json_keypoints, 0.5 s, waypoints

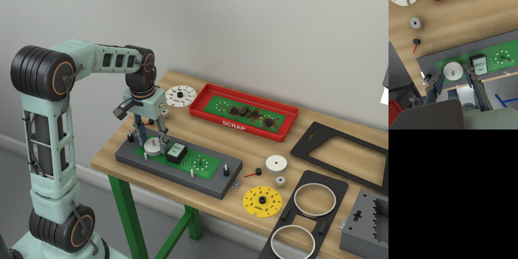R 406 71 28, 0 0 -100, 12 -99 0, 54. Base. Camera -358 -755 1163, 53 47 -70, 59 -80 -9
{"arm": {"points": [406.5, 71.4, 148.4, 401.6, 107.9, 28.3, 410.4, 34.0, 28.5]}, "base": [0.0, 0.0, 0.000]}

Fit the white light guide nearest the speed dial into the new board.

{"arm": {"points": [406.2, 71.5, 146.9, 400.6, 113.7, 26.7, 410.8, 27.7, 27.2]}, "base": [-0.1, 0.3, 0.000]}
